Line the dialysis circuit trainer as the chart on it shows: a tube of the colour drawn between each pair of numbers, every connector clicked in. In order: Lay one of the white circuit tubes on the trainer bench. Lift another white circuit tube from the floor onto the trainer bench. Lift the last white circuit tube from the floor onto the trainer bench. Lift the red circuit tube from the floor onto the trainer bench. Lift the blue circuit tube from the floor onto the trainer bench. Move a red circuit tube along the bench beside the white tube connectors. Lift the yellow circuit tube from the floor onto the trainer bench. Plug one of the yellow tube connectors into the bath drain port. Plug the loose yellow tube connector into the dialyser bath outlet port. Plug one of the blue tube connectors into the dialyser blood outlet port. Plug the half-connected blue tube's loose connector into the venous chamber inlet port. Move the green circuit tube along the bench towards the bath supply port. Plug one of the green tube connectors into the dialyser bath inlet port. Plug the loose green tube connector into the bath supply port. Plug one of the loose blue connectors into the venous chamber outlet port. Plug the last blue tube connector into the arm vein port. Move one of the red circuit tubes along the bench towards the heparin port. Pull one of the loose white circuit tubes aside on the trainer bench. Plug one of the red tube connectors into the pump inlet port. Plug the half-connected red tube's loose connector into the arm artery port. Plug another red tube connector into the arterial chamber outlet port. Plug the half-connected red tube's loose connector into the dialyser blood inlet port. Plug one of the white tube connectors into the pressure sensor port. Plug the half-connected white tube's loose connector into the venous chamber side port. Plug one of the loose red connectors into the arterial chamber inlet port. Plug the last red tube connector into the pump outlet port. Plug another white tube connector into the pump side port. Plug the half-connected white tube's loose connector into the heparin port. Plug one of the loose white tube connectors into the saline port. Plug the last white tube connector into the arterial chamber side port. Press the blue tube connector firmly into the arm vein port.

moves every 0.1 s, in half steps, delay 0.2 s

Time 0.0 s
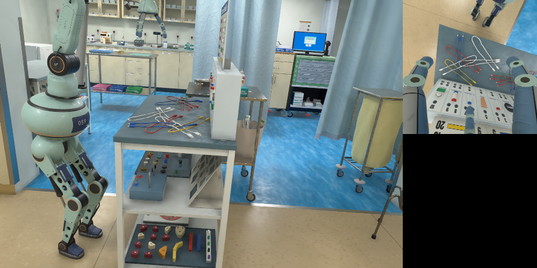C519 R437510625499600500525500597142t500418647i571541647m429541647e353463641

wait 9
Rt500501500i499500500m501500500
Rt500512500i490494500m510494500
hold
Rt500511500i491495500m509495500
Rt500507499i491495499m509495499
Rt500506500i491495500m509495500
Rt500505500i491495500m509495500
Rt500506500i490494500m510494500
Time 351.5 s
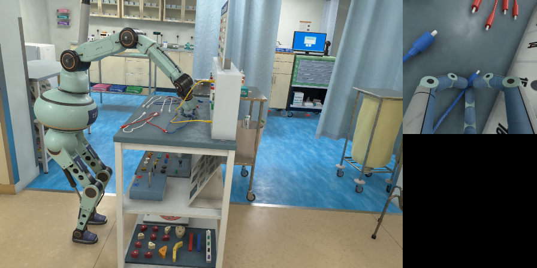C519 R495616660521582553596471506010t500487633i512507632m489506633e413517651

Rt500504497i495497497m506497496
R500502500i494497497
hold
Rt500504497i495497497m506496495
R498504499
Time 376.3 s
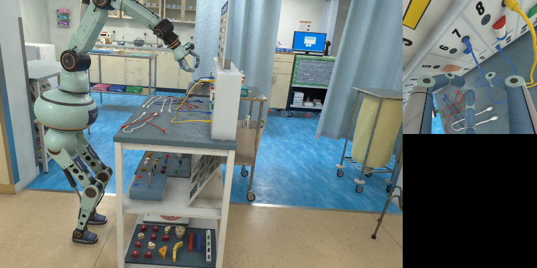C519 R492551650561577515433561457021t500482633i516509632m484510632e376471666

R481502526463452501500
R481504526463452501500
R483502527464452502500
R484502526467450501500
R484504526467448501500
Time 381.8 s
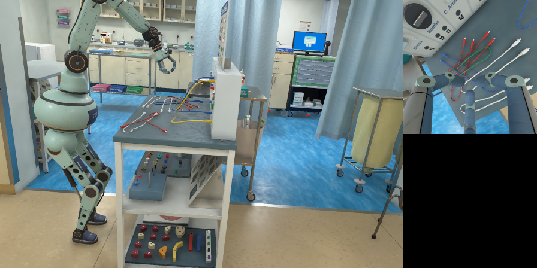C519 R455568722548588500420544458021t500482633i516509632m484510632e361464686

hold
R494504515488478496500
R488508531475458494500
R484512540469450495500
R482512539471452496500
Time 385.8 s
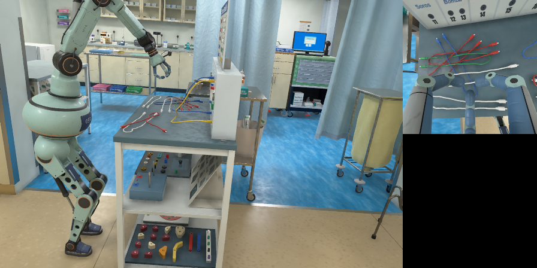C519 R452574721551586504443537427021t500482633i516509632m484510632e369470671

R516512526536544511500
R513512526535544513500
R513512524535546513500
R511512523534546514500
R512512521534546514500
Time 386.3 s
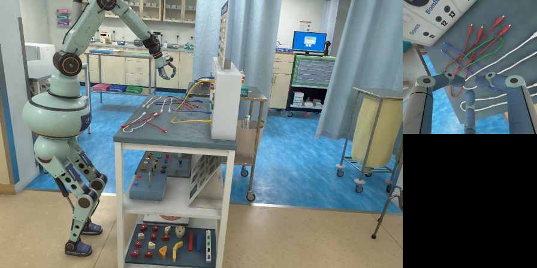C519 R456578729545588512416547472021t500482633i516509632m484510632e374473675

R512512521533546516500
R511512520532546518500
R509512521532546518500
R511512520532546518500
R511510520531546519500
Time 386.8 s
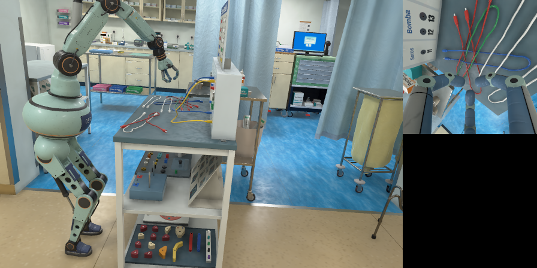C519 R458581735539590521409534524021t500482633i516509632m484510632e379477677

R511512520529546521500
R511512520528546522500
R511512520528546522500
R511512520527546524500
R509512519526546526500
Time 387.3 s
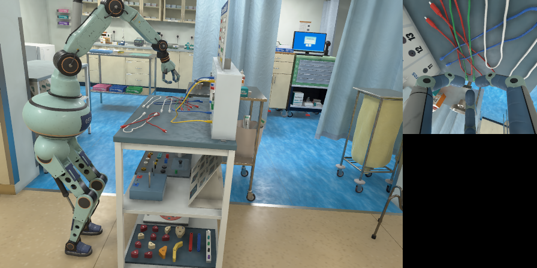C519 R461585741533590529426505567021t500482633i516509632m484510632e383481679

R512512518526546526500
R511512520524546525500
R509512519523544526500
R511512520524544529500
R511514520522546531500
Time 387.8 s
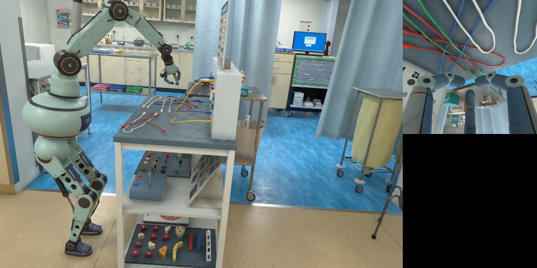C519 R464588747526589537465473590021t500482633i516509632m484510632e388485681

R511514520521546529500
R511516520521544529500
R511516520520546531500
R511516520518544533500
R511516523518544533500
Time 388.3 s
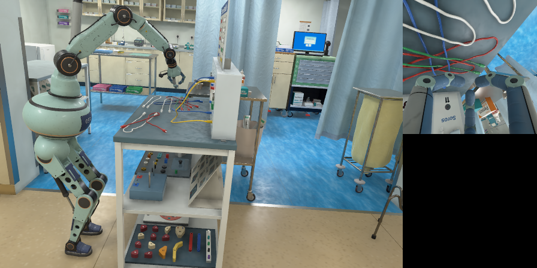C519 R466592752519588545515453587021t500482633i516509632m484510632e394492683

R511518523518544533500
R511520523517544534500
R513522524516544536500
R513524526515542535500
R511526525513540534500
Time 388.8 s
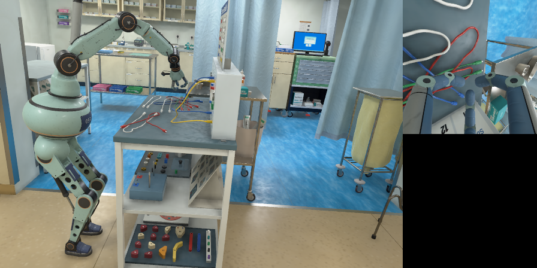C519 R469596759511585552562453563021t500482633i516509632m484510632e399500686

R509526521511534530500
R508526520509528526500
R507526517507516515500
R504524515504506505500
R501516508
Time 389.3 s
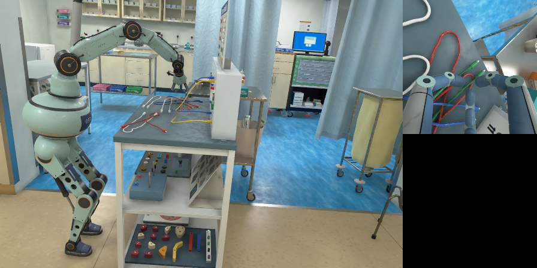C519 R471603765505582557589471534021t500482633i516509632m484510632e404510689

hold
hold
hold
R500502507
R500504517
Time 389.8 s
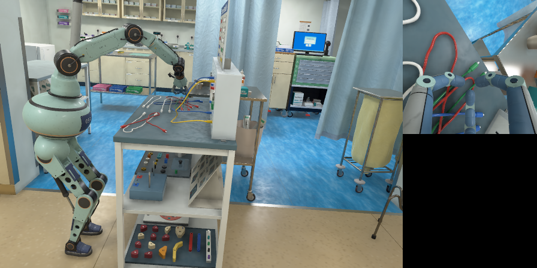C519 R472606766505582557590471533021t500482633i516509632m484510632e405512690

R501510530
R501516537500498500500
R500524532
R501528520500498500500
R500530510500498500500
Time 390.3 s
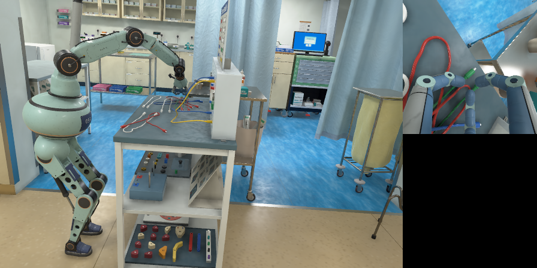C519 R471610774504582557590471534021t500482633i516509632m484510632e405518694

R501526506
R500520503
R500514500
R500510500
Rm499499500
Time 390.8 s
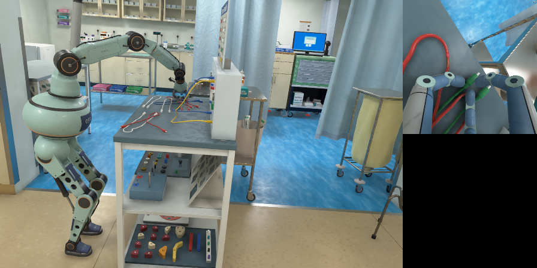C519 R472615775504582557589471535021t500482633i516509632m485510632e406522695

R500508500m499498501
hold
Rm498498501
Rt500505500i496498500m503496500
hold
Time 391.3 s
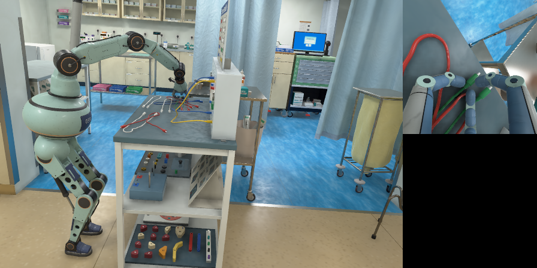C519 R471615775504582557589471535021t500482632i516509632m485510633e406522696

Ri496498500m504496500
Rt500504500i496497500m504497500
Rt500504500i496497500m504497500
Rt500504500i496497500m504497500
Rt500499500i496498500m500499500
